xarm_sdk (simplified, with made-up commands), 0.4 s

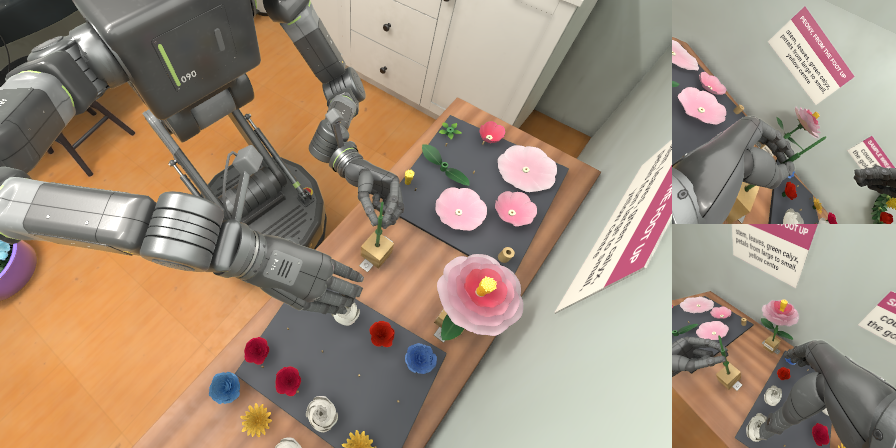R 624 -102 224, -14 31 -94, 91 41 0, 96, tips 15 -12 123, 21 106 124, 4 106 125, -13 107 122, -28 104 102. L 597 52 144, 74 -67 1, -67 -74 -1, 2, tips 15 -37 124, 24 -55 125, 6 -55 125, -10 -43 56, -22 -42 51. Base. Camera 806 -193 747, -38 26 -89, 64 77 -5
right.set_servo_cartesian([624.1, -101.7, 224.1, -179.9, -20.1, 114.4])
right.set_gripper_position(850)
right.move_thumb(14.9, -12.1, 123.1)
right.move_index(21.1, 105.7, 124.2)
right.move_middle(3.9, 106.3, 125.3)
right.move_ring(-12.5, 106.7, 121.6)
right.move_little(-28.2, 104.4, 102.2)
left.set_servo_cartesian([597.5, 52.1, 144.2, -44.7, -89.2, -177.3])
left.set_gripper_position(21)
left.move_thumb(15.3, -37.5, 124.0)
left.move_index(23.7, -54.9, 125.2)
left.move_middle(6.4, -54.8, 125.1)
left.move_ring(-10.1, -43.3, 55.8)
left.move_little(-21.8, -41.6, 50.7)
base.move(0.0, 0.0, 0.0)

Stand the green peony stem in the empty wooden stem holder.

right.set_servo_cartesian([624.1, -101.9, 223.8, -179.9, -20.1, 114.4])
left.set_servo_cartesian([597.7, 52.1, 132.9, -47.0, -89.2, -175.0])
left.set_gripper_position(0)
left.move_thumb(17.2, -54.5, 117.7)
left.move_index(22.1, -47.3, 122.3)
left.move_middle(6.1, -47.1, 121.4)
left.move_ring(-10.2, -43.5, 55.7)
left.move_little(-21.4, -41.6, 50.7)
base.move(-0.1, 0.2, 0.0)
